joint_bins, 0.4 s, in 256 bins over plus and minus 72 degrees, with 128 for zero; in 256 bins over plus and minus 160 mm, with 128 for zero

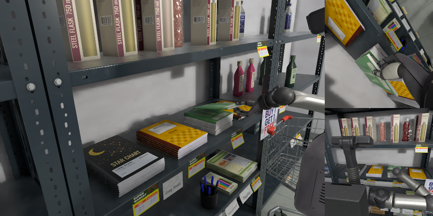R joints 103 97 99 142 61 64 52, 463 -267 131, 99 0 14, 14 0 -99, 4, tips 13 39 104, 17 55 104, 3 54 105, -11 52 102. Torso joints 594. Base. Camera 2 639 459, 68 -65 -32, -70 -71 -5

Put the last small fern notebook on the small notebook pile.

128 124 127 125 135 134 126 0 127 124 129 128 129 128 127 130 129 128 128 128 128 128 128 128
